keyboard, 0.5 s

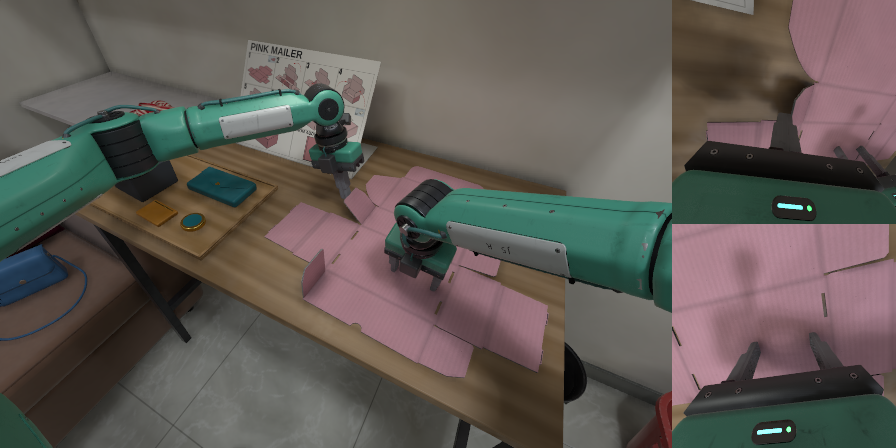R 155 506 373, 12 98 18, 84 0 -55, 73. L 22 467 583, 23 97 -13, 83 -26 -50, 0. Base. Camera 523, 0 70 71, 100 0 0

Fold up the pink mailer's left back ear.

R> d1 L> d43 r7 s24 k2 l3
